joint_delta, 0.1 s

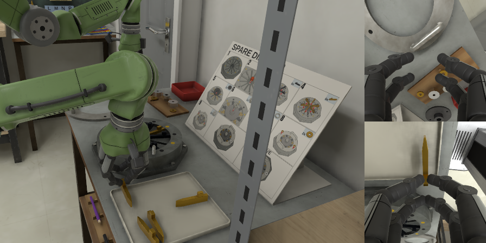R joints -3 -35 40 96 151 127 -47, 330 -115 59, -4 28 -96, -99 -14 0, 2, tips 19 -8 146, 18 10 146, -18 4 145, -18 -5 145. L joints 26 -12 49 71 128 137 -19, 437 371 110, 0 0 -100, 52 85 0, 34, tips 18 25 147, 18 -25 147, -18 -25 147, -18 25 147. Torso joints 817. Base. Camera 257 -685 472, 30 84 -44, 95 -31 6

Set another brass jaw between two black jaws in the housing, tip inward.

R434504541497453565483498t500521488i500470481m500471481r500528482 L500501499499500500500499t500500500i500500500m500499500r500500500 B500500500
